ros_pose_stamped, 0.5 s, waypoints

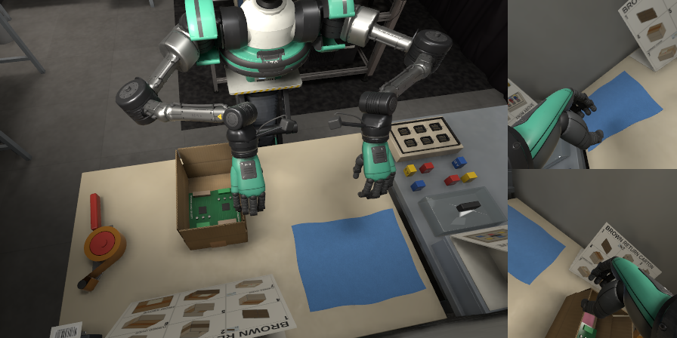R 564 -131 1055, 1 -1 -100, 100 0 1, 40, tips 15 20 124, 21 74 126, 4 74 125, -12 74 122, -28 76 109. L 565 154 1040, 0 0 -100, -100 0 0, 39, tips 15 -20 124, 21 -74 126, 4 -74 126, -13 -75 122, -27 -77 109. Base. Camera 864 -187 1711, -50 9 -86, 17 99 0
right_pose: {position: {x: 0.5643, y: -0.1315, z: 1.0549}, orientation: {x: 0.709, y: 0.705, z: 0.000, w: 0.005}}
right_gripper: {position: 0.0396}
right_thumb: {thumb_x: 0.0153, thumb_y: 0.0196, thumb_z: 0.1244}
right_index: {index_x: 0.0209, index_y: 0.0742, index_z: 0.1258}
right_middle: {middle_x: 0.0036, middle_y: 0.0743, middle_z: 0.1252}
right_ring: {ring_x: -0.0123, ring_y: 0.0740, ring_z: 0.1221}
right_little: {little_x: -0.0279, little_y: 0.0760, little_z: 0.1094}
left_pose: {position: {x: 0.5646, y: 0.1544, z: 1.0403}, orientation: {x: -0.707, y: 0.708, z: 0.003, w: 0.000}}
left_gripper: {position: 0.0390}
left_thumb: {thumb_x: 0.0148, thumb_y: -0.0199, thumb_z: 0.1243}
left_index: {index_x: 0.0214, index_y: -0.0739, index_z: 0.1257}
left_middle: {middle_x: 0.0043, middle_y: -0.0739, middle_z: 0.1256}
left_ring: {ring_x: -0.0129, ring_y: -0.0745, ring_z: 0.1216}
left_little: {little_x: -0.0270, little_y: -0.0767, little_z: 0.1091}
base: {forward: 0.0000, left: 0.0000, turn_left: 0.000}

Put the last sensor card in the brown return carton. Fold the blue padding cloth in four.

right_pose: {position: {x: 0.5645, y: -0.1324, z: 1.0547}, orientation: {x: 0.709, y: 0.705, z: 0.000, w: 0.004}}
right_gripper: {position: 0.0398}
right_thumb: {thumb_x: 0.0150, thumb_y: 0.0198, thumb_z: 0.1244}
right_index: {index_x: 0.0209, index_y: 0.0738, index_z: 0.1258}
right_middle: {middle_x: 0.0037, middle_y: 0.0735, middle_z: 0.1252}
right_ring: {ring_x: -0.0123, ring_y: 0.0741, ring_z: 0.1220}
right_little: {little_x: -0.0275, little_y: 0.0757, little_z: 0.1094}
left_pose: {position: {x: 0.5646, y: 0.1536, z: 1.0403}, orientation: {x: -0.706, y: 0.708, z: 0.003, w: 0.001}}
left_gripper: {position: 0.0388}
left_thumb: {thumb_x: 0.0149, thumb_y: -0.0196, thumb_z: 0.1243}
left_index: {index_x: 0.0214, index_y: -0.0737, index_z: 0.1257}
left_middle: {middle_x: 0.0043, middle_y: -0.0740, middle_z: 0.1256}
left_ring: {ring_x: -0.0128, ring_y: -0.0746, ring_z: 0.1215}
left_little: {little_x: -0.0271, little_y: -0.0768, little_z: 0.1091}
base: {forward: -0.0170, left: 0.0925, turn_left: 0.002}
